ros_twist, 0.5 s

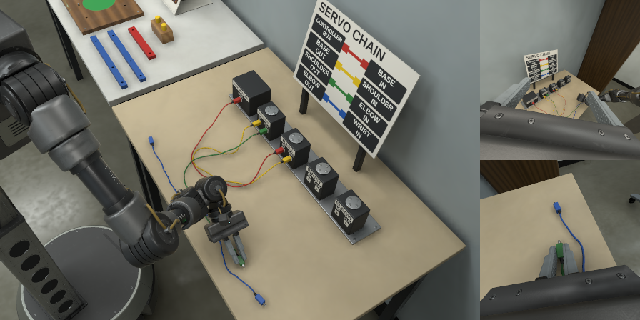R 284 -612 21, -23 -73 -64, -95 30 0, 13. L 401 38 653, 41 -87 -29, -91 -41 -5, 110. Camera -145 -1010 1199, 46 42 -78, 68 -73 0

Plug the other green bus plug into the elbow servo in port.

right_twist: {linear: {x: 0.066, y: -0.036, z: 0.080}, angular: {x: 0.00, y: 0.00, z: 0.65}}
right_gripper: {position: 0.000}
left_twist: {linear: {x: 0.000, y: 0.000, z: 0.000}, angular: {x: 0.00, y: 0.00, z: 0.00}}
left_gripper: {position: 0.110}
